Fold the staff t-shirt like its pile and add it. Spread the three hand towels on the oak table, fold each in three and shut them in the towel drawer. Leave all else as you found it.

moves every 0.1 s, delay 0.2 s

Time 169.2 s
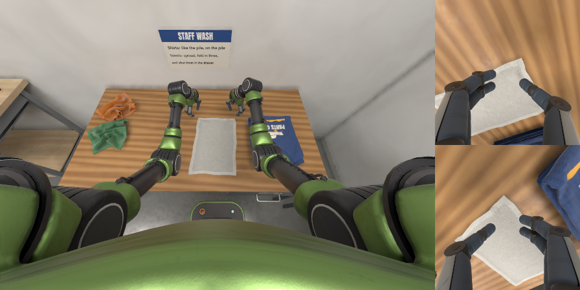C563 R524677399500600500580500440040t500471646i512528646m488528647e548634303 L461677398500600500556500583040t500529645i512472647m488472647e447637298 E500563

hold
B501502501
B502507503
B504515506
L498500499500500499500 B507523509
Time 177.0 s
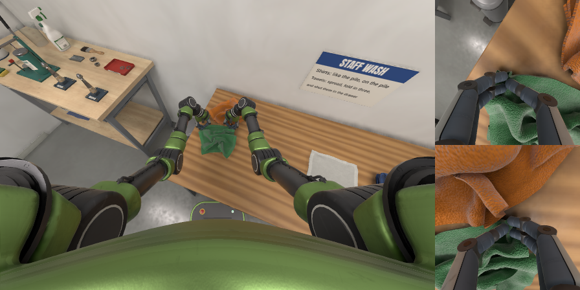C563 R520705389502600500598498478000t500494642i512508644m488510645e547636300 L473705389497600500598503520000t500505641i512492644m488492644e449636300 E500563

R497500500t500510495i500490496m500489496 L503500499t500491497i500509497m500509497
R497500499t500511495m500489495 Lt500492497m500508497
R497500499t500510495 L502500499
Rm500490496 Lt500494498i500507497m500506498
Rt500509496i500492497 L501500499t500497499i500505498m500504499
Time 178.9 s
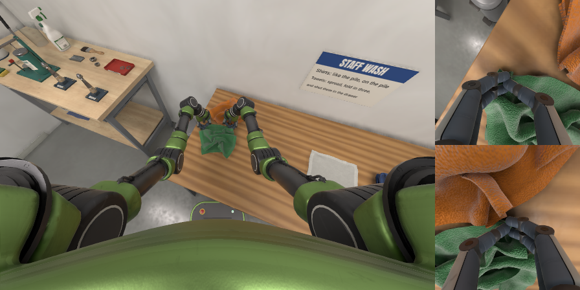C563 R519705390502600500598498478000t500496642i512506644m488508645e547636301 L475705389497600500598503520000t500502641i512495645m488496644e450636300 E500563

R501478489501503502500 L500477490500496498500
R501477489500503501500 L500476489501495499500
R501476489500503501500 L500476489501495499500
R500476490500503500500m500484492 L500476490500495500500
R500476491500503500500i500489495 L500476491500495500500
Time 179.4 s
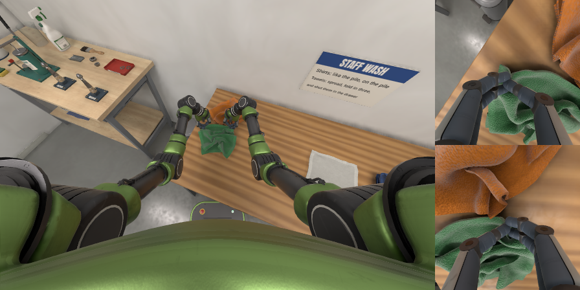C563 R519698386500600500597500475000t500497641i512503643m488508645e547640296 L475698386500600500597500524000t500502641i512496644m488496644e449639295 E500563

R500477491500503500500 L500477491499496500500
R500480493 L500481492500496500500
R500484494500502500500 L500484494
R500490496 L500490496500498500500
Rt500514492
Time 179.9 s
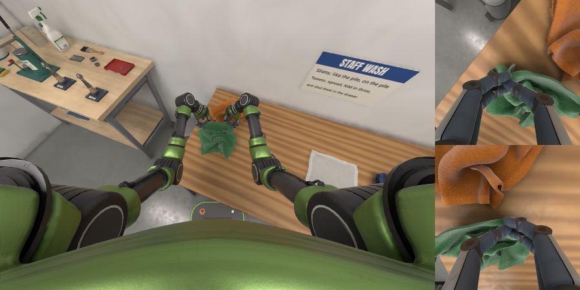C563 R519690383500600500596500472000t500498641i512502643m488508645e548642292 L475690382500600500595500530000t500502641i512496644m488496644e449642291 E500563

hold
hold
hold
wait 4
R500495496 L500496496
R500491493501501500500 L500491493501499500500
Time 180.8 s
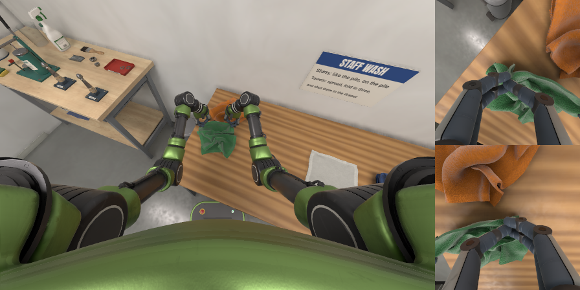C563 R519687382500600500596500470000t500498641i512502643m488508645e548642292 L475686381500600500595500532000t500502641i512496644m488496644e449642290 E500563

R500484489501502500500 L500485489501498500500
R500479486502503500500 L500479486502497500500
R501473483502503500500 L499473483502496500500
R501470480503504500500 L499470480503496500500
R501466478503505500500 L499466479503496500500
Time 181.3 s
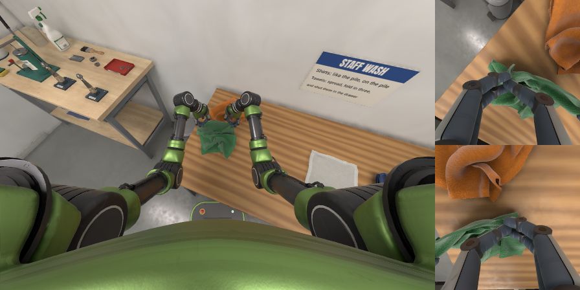C563 R519681379500600502595501468000t500498641i512502643m488508645e548643289 L475682378500600502594499535000t500502641i512496644m488497644e449643287 E500563

R501464477503505501500 L500464477503496500500
R501463477503505501500 L500463477503495500500
R501463477504504500500 L499463477504495500500
R500463477506504500500 L499462477506495500500
R500462477507504500500 L500462477507496499500
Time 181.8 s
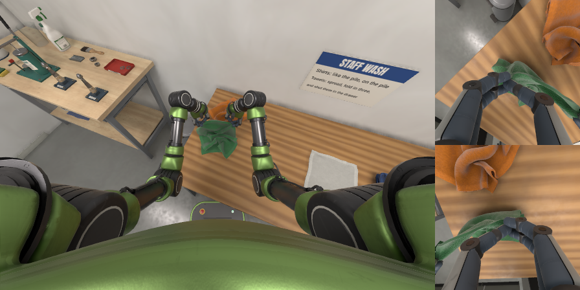C563 R520667370499600507593503462000t500498641i512502643m488508645e549647282 L475667370500600506591498540000t500501641i512496644m488497644e448647281 E500563

R500462477508504501500 L500462477509497499500m500513494
R501462477509504501500 L500462477509497499500
R501462477509503501500 L500462477509497499500
R500462478509503501500 L500462477509496499500t500486492
R500463478509503501500 L499463478509496500500
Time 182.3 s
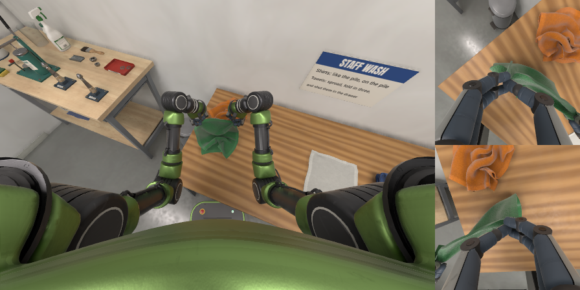C563 R520652362499598518590508458000t500498641i512502643m488508645e549649276 L475652361500598518589492545000t500501641i512496644m488497644e448649275 E500563

R500465479508503500500 L499465479508497500500
R500468481507503500500 L500468481507497500500
R500472484507503500500 L500472484506498500500
R500478487505502501500 L500478487505498499500
R500483490504502501500 L500483491504499499500t500486492
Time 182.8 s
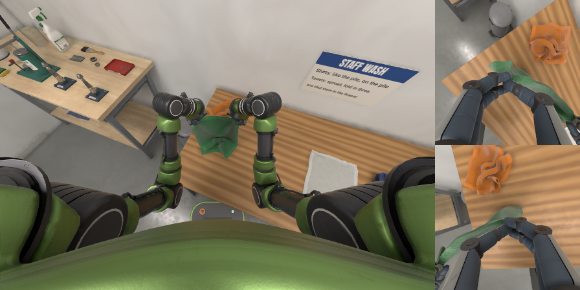C563 R520638355499596529588514456000t500498641i512502643m488508645e548650273 L474638354500596529587486547000t500501641i512496644m488498644e449650271 E500563

R500489494 L500489494503499500500
Li500514493
hold
hold
hold
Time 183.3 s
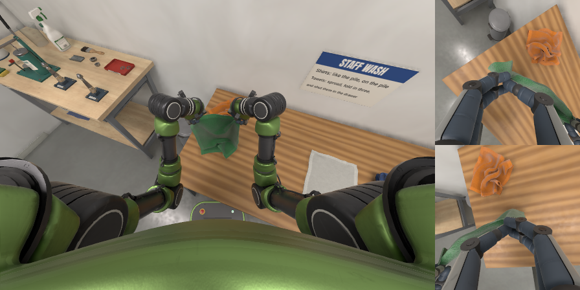C563 R520632351499594534587517454000t500498641i512502643m488508645e548650272 L474632351499594534586483548000t500501641i512496644m488497644e449650271 E500563

hold
hold
hold
hold
hold
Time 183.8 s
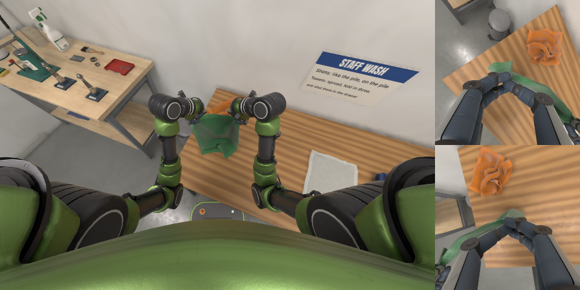C563 R520632351499594534587517454000t500498641i512502643m488508645e548650272 L474632351499594534586483548000t500501641i512496644m488497644e449650271 E500563

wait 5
R500497499 L500497498
R500492499e500492500 L500492498e500492500
R500484499e500484500 L500484499e500484500
R500476498e500477500 L500476499e500476500
R500469498e499473503 L500470499e501473504
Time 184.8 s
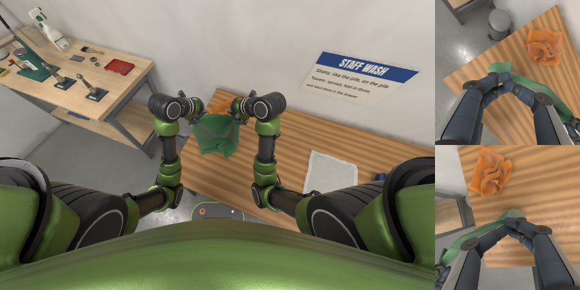C563 R520631351499594534587517454000t500498641i512502643m488508645e548650273 L474631350499594534586483548000t500501641i512496644m488497644e449650271 E500563

R500466498e499471505 L500466498e501471506
R500468499e499471504 L500468499e501471504
R500471499e500472501 L500471499e500472502
R500472499e500473500 L500473499e500473500
R500471499e500473501 L500471499e500473501
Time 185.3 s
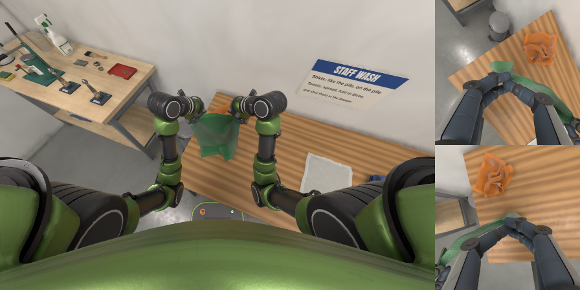C563 R520630351499594534587517454000t500498641i512502643m488508645e548650274 L474630350499594534586483548000t500501641i512497644m488497644e449650272 E500563

R500471499e500473501 L500471498e500472501
R500472499e500472501 L500471498e500472501
R500473499e500473500 L500473499e500473500
R500473499e500473499 L500473499e500473500
R500473499e500473499 L500474499e500473499
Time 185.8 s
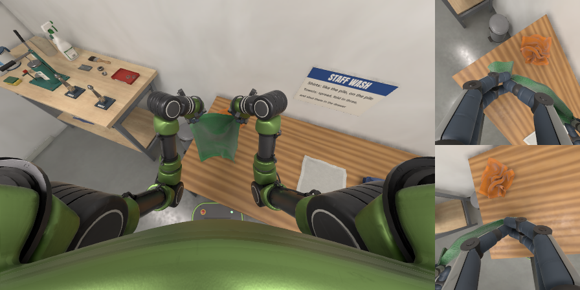C563 R520630351499594534587517454000t500498641i512502643m488508645e548650274 L474630350499594534586483548000t500501641i512497644m488497644e449650272 E500563

R500476499e501474496 L500476499e499474496
R500482498e501478494 L500482498e499478494
hold
hold
hold
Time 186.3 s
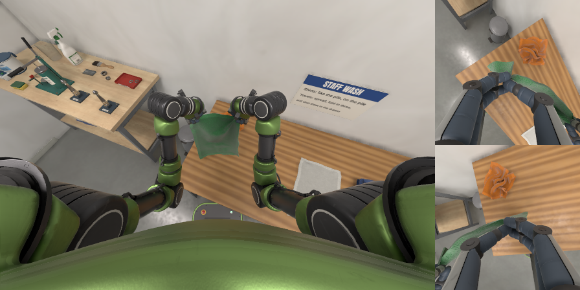C563 R520631351499594534587517454000t500498641i512502643m488508645e548650273 L474631350499594534586483548000t500501641i512496644m488497644e449650271 E500563

hold
hold
B499500499
B493498496
B484494490
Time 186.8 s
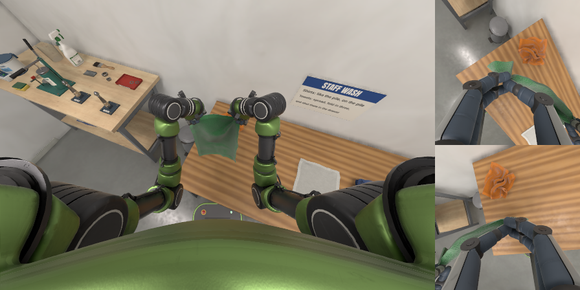C563 R520632351499594534587517454000t500498641i512502643m488508645e548650272 L474632350499594534586483548000t500501641i512497644m488497644e449650270 E500563

B474491484
B464488478
R504497494 L504497494 B455486473
R503498496501500500500 B448483468
B443482464
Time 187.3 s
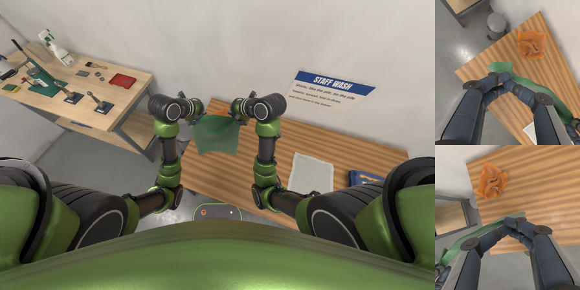C563 R521632349500594534587517454000t500498641i512502643m488508645e549650269 L475632349499594534586483548000t500501641i512496644m488497644e450650268 E500563

L500499500 B439481462
Lt500486492m500513493 B436480460
B435480460
B436481460
Rm500483492 B439481462
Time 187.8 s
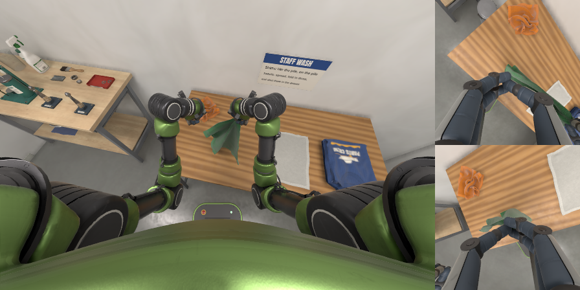C563 R520632351500594534587517454000t500498641i512502643m488508645e548650271 L474632350499594534586483548000t500500641i512497644m488497644e449650270 E500563

B443482464
R498499500 B449484468
Ri500489494 Lt500489494i500510495m500511495 B456486472
Lt500495498i500505498m500505498 B464488478
Lt500501501i500501500m500501500 B474491484
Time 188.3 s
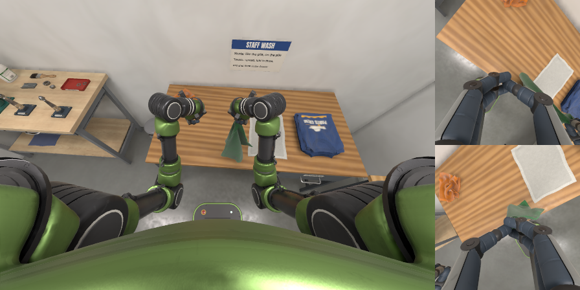C563 R520632352499594534587517454000t500498640i512502643m488507646e549650270 L474631351499594534586483548000t500500641i512497644m488497644e450650270 E500563

Lt500506503i500497502m500497502 B484495490
Li500497501m500497501
hold
Li500499500m500499500
Lt500492496i500507497m500507497
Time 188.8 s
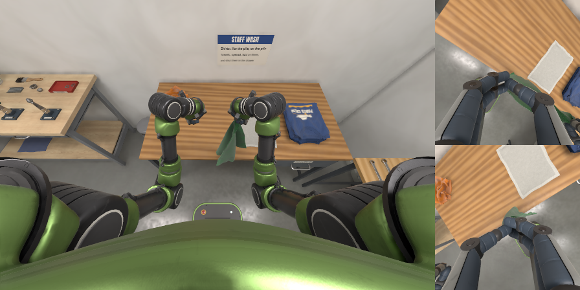C563 R520631352499594535587518454000t500498640i512502643m488507646e547650274 L474631351499594535586483548000t500504643i512495646m488495646e448650273 E500563

Lt500483490i500514493m500514493
Lt500480488i500516491m500516491
Lt500488493i500510495m500510495
Lt500496498i500504498m500505498
Lt500502502i500499501m500499501
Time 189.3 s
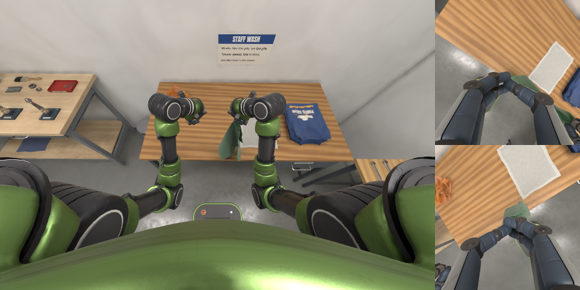C563 R520632351500594534587517454000t500498640i512502643m488507646e548650272 L475632350499594534586483548000t500501641i512497644m488497644e449650270 E500563

Lt500505503i500496502m500497502
Li500497501m500497501
Lt500503501
Lm500499500
Lt500492496i500507497m500507497
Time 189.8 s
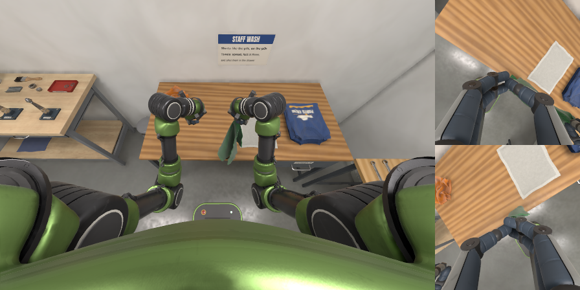C563 R520632351500594534587517454000t500498640i512502643m488507646e548650272 L475632351499594534586483548000t500504643i512495646m488495646e449650271 E500563

Lt500483490i500514493m500514493
Lt500480488i500516492m500516492
Lt500487492i500512494m500512494
Lt500494497i500506497m500506497
Lt500501500i500501500m500501500
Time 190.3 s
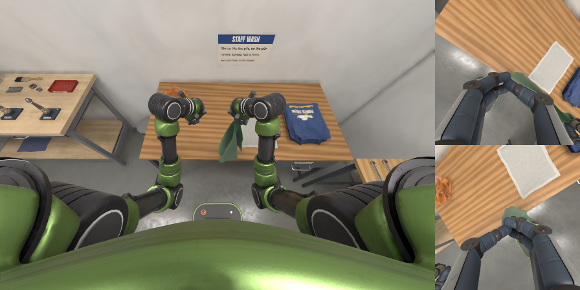C563 R520632351500594534587517454000t500498640i512502643m488507646e548650272 L475632350499594534586483548000t500501641i512497644m488497644e449650271 E500563

Lt500506503i500496502m500496502
hold
Lt500503501
Lt500501500i500499500m500500499
Lt500490495i500508496m500508496
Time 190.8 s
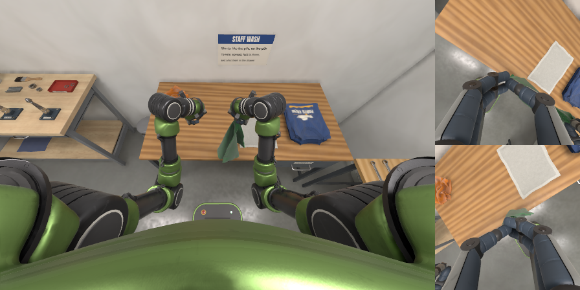C563 R520632351500594534587517454000t500498640i512502643m488507646e548650272 L475632350499594534586483548000t500506643i512495646m488495646e449650271 E500563

Lt500481490i500515493m500515493
Lt500481489i500515492m500515492
Lt500490495i500509496m500509496
Lt500497499i500503499m500503499
Lt500503502i500498501m500498501
